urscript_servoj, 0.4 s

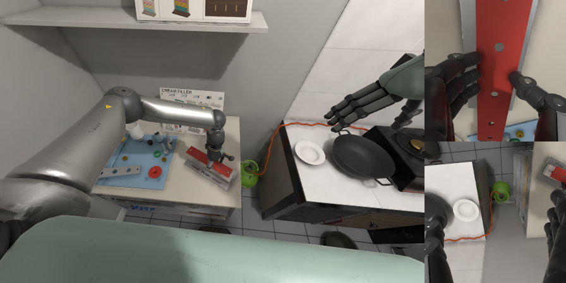R joints 170 46 -146 117 -83 46 47, 409 -338 1362, 0 0 -100, 0 100 0, 126, tips 0 -75 145, 23 74 147, 0 74 147, -23 74 147. L joints 83 12 -110 89 -68 -7 139, 491 33 937, 1 0 -100, -89 46 -1, 34, tips 0 26 144, 23 -26 146, 0 -26 146, -23 -26 146. Torso joints 891. Base. Camera 129 11 1609, 60 6 -80, 10 -99 0
servoj([2.9612, 0.8104, -2.5472, 2.0368, -1.4550, 0.7993, 0.8207]) # right
rq_move(0) # right
set_thumb([0.000, -0.075, 0.145]) # right
set_index([0.023, 0.074, 0.147]) # right
set_middle([0.000, 0.074, 0.147]) # right
set_ring([-0.023, 0.074, 0.147]) # right
servoj([1.4555, 0.2153, -1.9246, 1.5531, -1.1886, -0.1234, 2.4302]) # left
rq_move(186) # left
set_thumb([0.000, 0.026, 0.144]) # left
set_index([0.023, -0.026, 0.146]) # left
set_middle([0.000, -0.026, 0.146]) # left
set_ring([-0.023, -0.026, 0.146]) # left
set_torso([0.891])
set_base([0.000, 0.000, 0.0000])

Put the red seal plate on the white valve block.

servoj([2.9621, 0.8114, -2.5476, 2.0371, -1.4555, 0.7991, 0.8211]) # right
servoj([1.4556, 0.2141, -1.9240, 1.5542, -1.1891, -0.1239, 2.4313]) # left
rq_move(216) # left
set_thumb([0.000, 0.015, 0.141]) # left
set_index([0.023, -0.020, 0.145]) # left
set_middle([0.000, -0.020, 0.145]) # left
set_ring([-0.023, -0.020, 0.145]) # left
set_base([0.000, -0.001, -0.0007])
